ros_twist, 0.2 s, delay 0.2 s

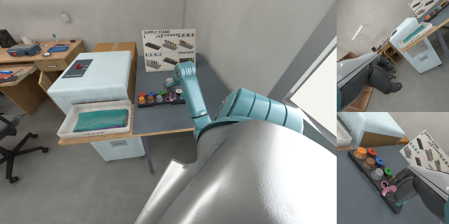R 386 -560 79, 0 0 -100, 78 -62 0, 13, tips 14 32 124, 22 60 126, 4 60 125. L 418 218 147, 20 -14 -97, -80 55 -25, 32, tips 15 -23 124, 21 -70 125, 4 -70 125. Base. Head -59 46. Camera 110 -69 524, 36 -60 -72, -86 -51 0

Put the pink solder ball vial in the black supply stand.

right_twist: {linear: {x: 0.040, y: -0.025, z: -0.013}, angular: {x: 0.00, y: 0.00, z: 0.00}}
right_gripper: {position: 0.000}
right_thumb: {thumb_x: 0.000, thumb_y: 0.000, thumb_z: 0.000}
right_index: {index_x: 0.000, index_y: 0.000, index_z: 0.000}
right_middle: {middle_x: 0.000, middle_y: 0.000, middle_z: 0.000}
left_twist: {linear: {x: 0.000, y: 0.000, z: 0.000}, angular: {x: 0.00, y: 0.00, z: 0.00}}
left_gripper: {position: 0.031}
left_thumb: {thumb_x: 0.000, thumb_y: 0.000, thumb_z: 0.000}
left_index: {index_x: 0.000, index_y: 0.000, index_z: 0.000}
left_middle: {middle_x: 0.000, middle_y: 0.000, middle_z: 0.000}
cmd_vel: {linear: {x: 0.000, y: 0.000}, angular: {z: 0.00}}
head: {pan: 0.00, tilt: 0.00}
